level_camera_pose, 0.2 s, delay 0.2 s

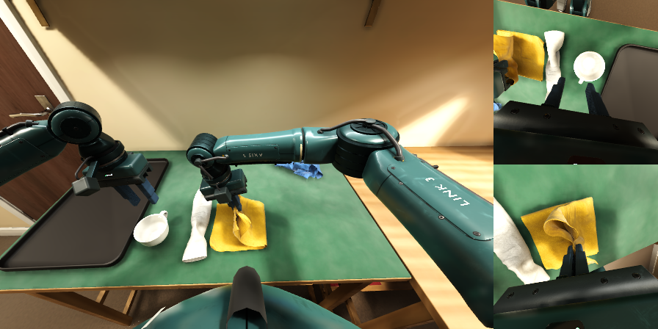R -29 413 301, 30 95 -1, 95 -30 0, 3. L -255 337 268, 16 99 0, -99 16 2, 40. Base. Head 0 40. Camera 1310, 0 64 77, 100 0 0
R493603325530595499595470500003 L436584317516599500401516502040 B500500500 E500500

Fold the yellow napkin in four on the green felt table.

R491606325532595499595468500000
